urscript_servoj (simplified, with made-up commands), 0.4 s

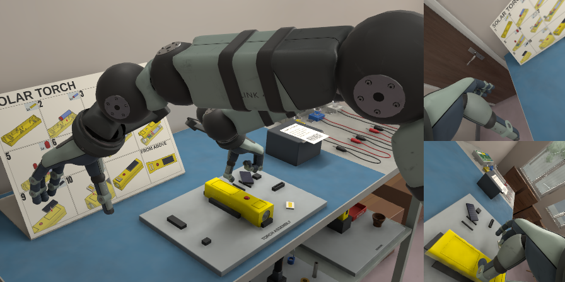R joints 118 -16 3 63 70 -69 73, 524 -232 83, -1 1 -100, -53 -84 0, 36, tips 13 5 97, 13 70 94, 5 37 62, -8 34 56. L joints 147 10 17 80 22 -29 -14, 633 204 242, 0 0 -100, -100 0 0, 81, tips 13 10 103, 18 -89 104, 3 -89 105, -11 -90 102. Torso joints 657. Base. Camera 258 658 602, 33 -84 -43, -93 -38 3
right: servoj([2.0608, -0.2776, 0.0609, 1.0976, 1.2210, -1.2112, 1.2736])
right: rq_move(142)
right: set_thumb([0.013, 0.005, 0.097])
right: set_index([0.013, 0.070, 0.094])
right: set_middle([0.005, 0.037, 0.062])
right: set_ring([-0.008, 0.034, 0.056])
left: servoj([2.5613, 0.1711, 0.2883, 1.3948, 0.3773, -0.5018, -0.2505])
left: rq_move(0)
left: set_thumb([0.013, 0.010, 0.103])
left: set_index([0.018, -0.089, 0.104])
left: set_middle([0.003, -0.089, 0.105])
left: set_ring([-0.011, -0.090, 0.102])
set_torso([0.657])
set_base([0.000, 0.000, 0.0000])

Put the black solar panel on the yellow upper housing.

right: servoj([1.9298, -0.2264, -0.2241, 0.9055, 1.1417, -1.5110, 1.3348])
right: rq_move(175)
right: set_thumb([0.013, 0.013, 0.090])
right: set_index([0.013, 0.065, 0.091])
right: set_middle([0.005, 0.036, 0.063])
left: servoj([2.5622, 0.1712, 0.2884, 1.3962, 0.3775, -0.5013, -0.2503])
set_base([0.000, 0.000, 0.0004])
